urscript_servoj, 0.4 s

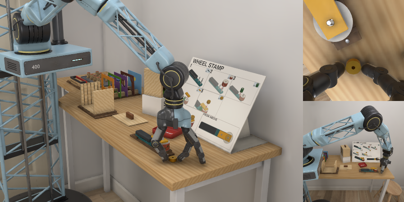R joints 13 62 29 81 -37 47 -19, 837 68 24, 0 0 -100, 66 75 0, 29, tips 0 -27 175, 30 95 176, 0 24 178, -30 95 176. Torso joints 611. Base. Camera 1678 -856 609, -68 67 -30, 70 71 0
servoj([0.2268, 1.0801, 0.5133, 1.4160, -0.6387, 0.8167, -0.3399])
rq_move(207)
set_thumb([0.000, -0.027, 0.175])
set_index([0.030, 0.095, 0.176])
set_middle([0.000, 0.024, 0.178])
set_ring([-0.030, 0.095, 0.176])
set_torso([0.611])
set_base([0.000, 0.000, 0.0000])

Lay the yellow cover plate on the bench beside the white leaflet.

servoj([0.2274, 1.0793, 0.5133, 1.4173, -0.6386, 0.8164, -0.3405])
rq_move(193)
set_thumb([0.000, -0.032, 0.175])
set_index([0.030, 0.121, 0.160])
set_middle([0.000, 0.028, 0.178])
set_ring([-0.030, 0.122, 0.159])
set_base([0.000, 0.000, -0.0001])
